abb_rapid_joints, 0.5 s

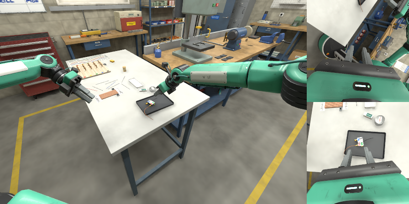R joints 106 4 -119 70 -63 32 -4, 730 143 144, 32 54 -78, 87 -50 1, 40. L joints -38 103 33 97 149 -76 5, 510 415 212, 0 -76 -65, 2 -65 76, 27. Torso joints 621. Camera 138 24 563, 75 19 -63, 25 -97 0
T_ROB_R: MoveAbsJ [106.0,3.9,-118.8,70.3,-62.6,32.0,-3.8], vmax, fine, tool0;
T_ROB_R: g_MoveTo 39.5;
T_ROB_L: MoveAbsJ [-37.5,102.9,32.7,96.6,149.2,-75.6,4.7], vmax, fine, tool0;
T_ROB_L: g_MoveTo 27.1;
Set_torso [621.1];

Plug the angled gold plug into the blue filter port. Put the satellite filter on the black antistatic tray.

T_ROB_R: MoveAbsJ [106.6,4.4,-118.6,71.1,-62.5,32.4,-3.7], vmax, fine, tool0;
